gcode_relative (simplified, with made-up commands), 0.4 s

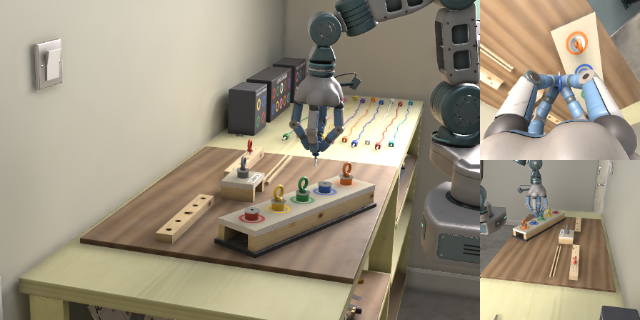R 436 -57 161, 2 -2 -100, 1 100 -2, 9, tips 0 -14 157, 15 0 157, 0 14 157, -15 0 157. Base. Camera 112 1625 614, 27 -92 -28, -96 -29 3

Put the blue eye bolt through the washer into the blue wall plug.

G91 G1 X-32.7 Y48.2 Z2.3 A0.4 B0.9 C17.8 S0.0
